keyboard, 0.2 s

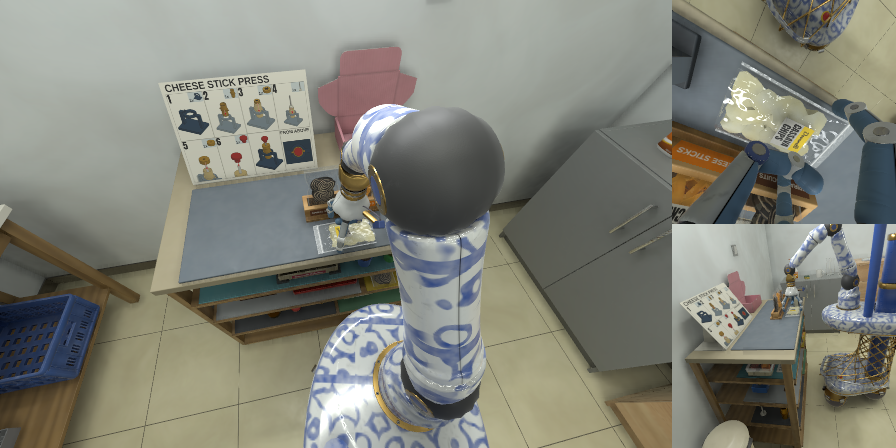R 32 593 401, -5 100 -1, -98 -5 -21, 91, tips 0 27 99, 58 34 147, -58 33 147. Base. Camera 1437, 0 82 58, 100 0 0

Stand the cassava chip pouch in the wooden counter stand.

> f14 w1
